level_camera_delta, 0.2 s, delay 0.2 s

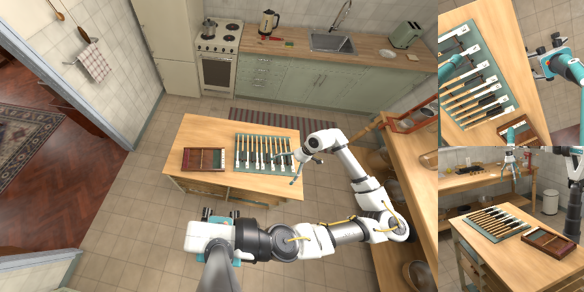R 393 854 321, -10 99 -4, -86 -11 -49, 175, tips 0 -96 200, 83 48 200, -83 48 200. Base. Camera 1162, -1 88 48, 100 1 0

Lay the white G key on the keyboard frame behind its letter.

R452498585505428509500 B500500500
